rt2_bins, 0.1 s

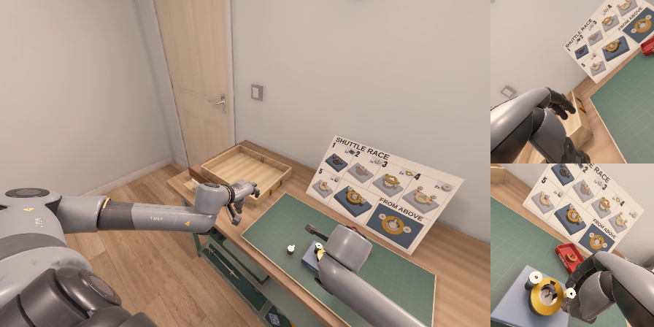R 529 -58 876, -1 0 -100, 92 -39 -1, 14, tips 18 31 123, 25 62 124, 6 62 124, -14 43 56. L 550 280 925, 34 4 -94, -92 21 -33, 69, tips 16 -4 124, 27 -89 125, 6 -89 125, -13 -40 67. Camera 126 45 1440, 71 41 -57, 50 -87 0

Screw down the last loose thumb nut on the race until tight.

0 128 128 128 128 127 149 211 128 126 128 128 129 128 128 129 128 128 128 128 128 128 128 128 128 128 71 128 128 128 128 128 128 128 128 128 128 128 128
